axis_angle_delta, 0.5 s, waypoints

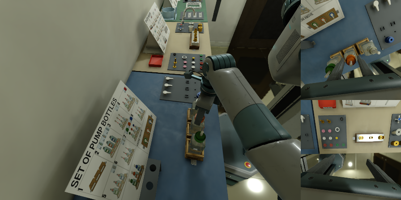R 440 -381 277, 0 0 -100, 0 -100 0, 128. L 397 372 143, 0 0 -100, -14 -99 0, 52. Base. Camera 441 742 662, 28 -58 -77, -93 -36 -7

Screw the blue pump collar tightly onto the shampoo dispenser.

right position: 0.0 0.0 0.0
left position: 0.0 -1.9 6.3; rotation: -0.01 -0.01 1.00 5.2
base: 0.0 0.0 0.0
